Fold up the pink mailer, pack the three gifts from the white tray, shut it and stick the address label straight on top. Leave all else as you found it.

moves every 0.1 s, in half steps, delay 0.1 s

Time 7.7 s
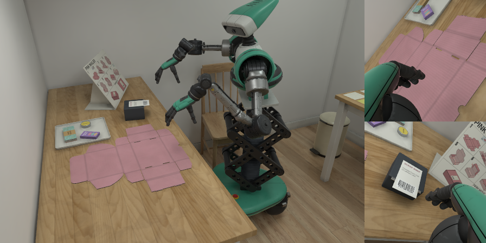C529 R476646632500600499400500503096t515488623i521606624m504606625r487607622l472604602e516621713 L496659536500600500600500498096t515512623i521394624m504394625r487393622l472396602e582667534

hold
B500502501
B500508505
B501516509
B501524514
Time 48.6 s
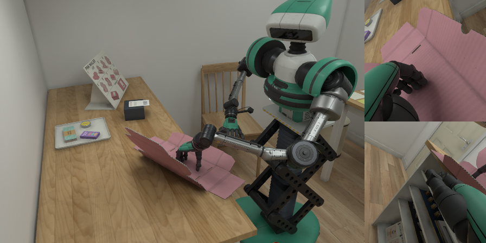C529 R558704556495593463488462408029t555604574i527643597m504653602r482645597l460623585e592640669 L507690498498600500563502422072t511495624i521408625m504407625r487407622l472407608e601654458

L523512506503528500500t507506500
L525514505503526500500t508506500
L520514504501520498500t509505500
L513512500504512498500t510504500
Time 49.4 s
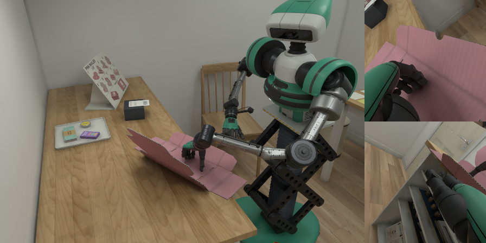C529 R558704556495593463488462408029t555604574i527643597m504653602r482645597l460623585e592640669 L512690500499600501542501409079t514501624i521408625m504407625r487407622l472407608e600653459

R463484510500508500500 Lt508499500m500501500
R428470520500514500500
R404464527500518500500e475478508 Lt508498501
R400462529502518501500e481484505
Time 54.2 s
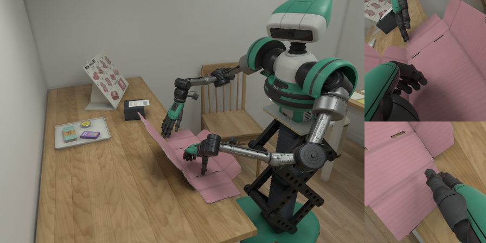C529 R494686574527593524429536440030t555604574i527643597m504654601r482645597l460623585e550647642 L513688493493599513544515411076t514499624i521408625m504408625r487407622l472407608e606654455

hold
R505474504491494508500 L500496506498500499500
R514450509483486517500 L497480516494500498500
R534456513475484523500 L494480535487502494500t501500500
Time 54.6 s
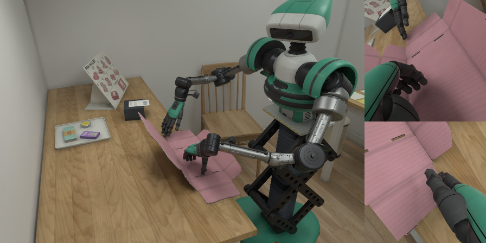C529 R494683574523595521429531436028t555604574i527643597m504651604r482645597l460623585e551647643 L513688493494599511544513411075t514498624i521408625m504408625r487407622l472407608e605654455

R555484515474484522500m500502498 L494494547481502492500
R562502516475486518500m500502497 L496508539485502493500
R557504514479488516500e558420577 L499516517
R552506510480488515500e545404564 L500520500
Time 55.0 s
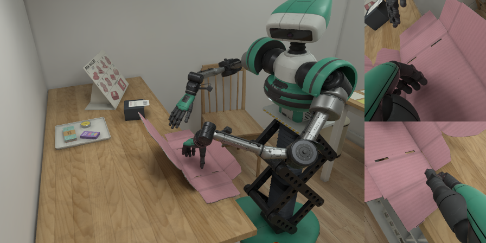C529 R504680577507600506434509426029t555604574i527643597m504652603r482645597l460623585e563638660 L512687500499600501543502410075t515498624i521408625m504408625r487407622l472407608e600652458

R546506505484488513500m500501499e540424546 L501520496
R541506501485490508500e545476527 L501516498
R537504502485492508500e562524516 L500512500
R536506507487492510500e577552507 L500518500
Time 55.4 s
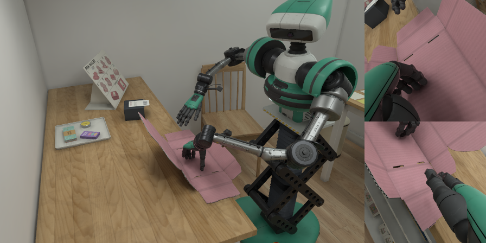C529 R512681577497600495440494421029t555604574i527643597m504654602r482645597l460623585e572625670 L512690500499600502543502410076t515499624i521408625m504408625r487407622l472407608e600653458

R549510504485488511500e596558504 L501520498
R570514494480482515500
R588522480478476513500
R595526465481474510500
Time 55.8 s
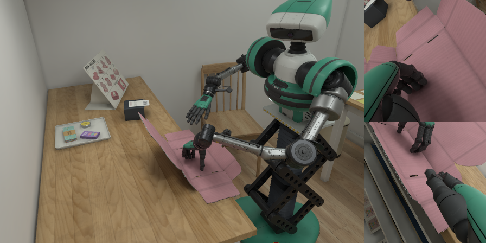C529 R524683577489598482449478417029t555604574i527643597m504653602r482645597l460623585e591635671 L512690500499600500543501410077t515500624i521408625m504408625r487407622l472407608e600653459

R595530455485472506500
R596534450485470506500 Lt500498501
R591540448486470504500
R582548446487472503500 Lt500497501
